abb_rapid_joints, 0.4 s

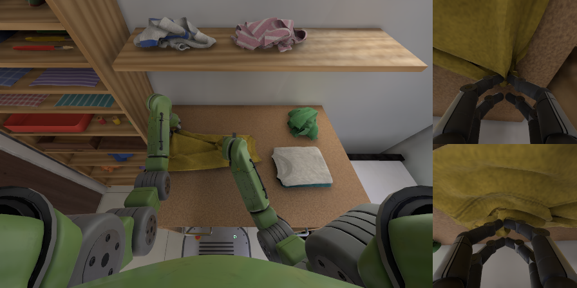R joints -25 -18 34 99 132 96 89, 533 -80 848, 64 -7 -77, 10 100 0, 0, tips 18 -9 144, 18 5 143, -18 5 143, -18 -5 143. L joints 3 16 25 71 38 -117 -48, 635 233 831, 29 4 -96, -12 99 0, 4, tips 18 11 146, 18 -9 146, -18 -9 146, -18 9 146. Torso joints 669. Base. Head 0 57. Camera 103 0 1502, 54 0 -84, 0 -100 0
T_ROB_R: MoveAbsJ [-24.7,-17.9,33.9,99.3,131.7,95.7,88.7], vmax, fine, tool0;
T_ROB_R: g_MoveTo 0.0;
T_ROB_R: Set_thumb [18.0,-9.3,144.2];
T_ROB_R: Set_index [18.4,5.4,142.8];
T_ROB_R: Set_middle [-18.4,5.0,143.0];
T_ROB_R: Set_ring [-18.4,-4.7,143.3];
T_ROB_L: MoveAbsJ [3.1,15.9,24.9,71.4,37.8,-116.6,-47.6], vmax, fine, tool0;
T_ROB_L: g_MoveTo 3.7;
T_ROB_L: Set_thumb [18.2,10.5,146.3];
T_ROB_L: Set_index [18.4,-9.2,146.4];
T_ROB_L: Set_middle [-18.4,-8.9,146.0];
T_ROB_L: Set_ring [-18.4,8.9,145.9];
Set_torso [669.3];
Set_base [0.0,0.0,0.0];
Set_head [0.0,57.3];

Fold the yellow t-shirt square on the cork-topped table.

T_ROB_R: Set_thumb [18.2,10.8,133.1];
T_ROB_R: Set_index [18.4,-21.3,125.9];
T_ROB_R: Set_middle [-18.4,-21.2,126.6];
T_ROB_R: Set_ring [-18.4,21.9,126.8];
T_ROB_L: MoveAbsJ [3.1,15.9,24.9,71.4,37.7,-116.5,-47.7], vmax, fine, tool0;
T_ROB_L: g_MoveTo 15.8;
T_ROB_L: Set_thumb [18.7,15.7,146.5];
T_ROB_L: Set_index [18.4,-16.2,146.4];
T_ROB_L: Set_middle [-18.4,-15.9,146.5];
T_ROB_L: Set_ring [-18.4,15.8,146.4];
Set_base [-0.1,0.0,0.0];
